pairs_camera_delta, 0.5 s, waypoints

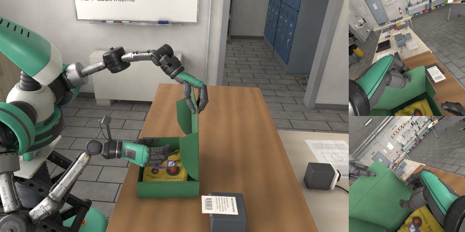R -45 97 986, 74 -16 66, 66 37 -65, 46, tips 14 17 124, 21 78 125, 4 77 125, -13 78 122, -27 80 109. L 75 -21 978, 7 99 12, -99 6 8, 0, tips 16 -40 124, 21 -53 125, 4 -53 125, -12 -52 122, -28 -50 109. Base. Camera 1597, 1 -87 -49

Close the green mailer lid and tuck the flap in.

R: position x=+5 y=-48 z=+86 rotation rx=+0.1 ry=-0.4 rz=-0.2 grip=+1 thumb thumb_x=+0 thumb_y=+0 thumb_z=+0 index index_x=+0 index_y=+0 index_z=+0 middle middle_x=+0 middle_y=+0 middle_z=+0 ring ring_x=+0 ring_y=+0 ring_z=+0 little little_x=+0 little_y=+0 little_z=+0 | L: position x=+0 y=-1 z=+0 rotation rx=+0.0 ry=-0.1 rz=+0.0 thumb thumb_x=+0 thumb_y=+1 thumb_z=+0 index index_x=+0 index_y=-1 index_z=+0 middle middle_x=+0 middle_y=-1 middle_z=+0 ring ring_x=+0 ring_y=-1 ring_z=+0 little little_x=+0 little_y=-1 little_z=+0 | base forward=+0 left=+0 turn_left=+0.0
